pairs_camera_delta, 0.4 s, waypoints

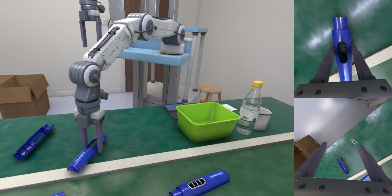R -244 -234 747, -4 92 39, 87 22 -45, 80. L -177 160 552, -4 92 39, 97 13 -20, 42. Camera 389, 4 -92 -39

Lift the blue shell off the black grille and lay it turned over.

R: position x=+8 y=+27 z=-11 rotation rx=-6.7 ry=+1.3 rz=-9.1 grip=-23 | L: position x=+2 y=-56 z=-3 rotation rx=+3.7 ry=-1.1 rz=+17.5 grip=-10
